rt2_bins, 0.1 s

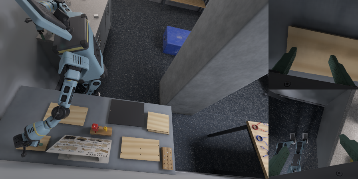R 350 -288 1089, 8 1 -100, 18 -98 0, 110. L 396 680 818, -1 1 -100, 96 -27 -1, 70. Base. Camera -190 903 2058, -22 -45 -87, -97 18 15

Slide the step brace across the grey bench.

0 128 128 128 128 128 128 0 128 128 122 128 128 128 93 128 128 128
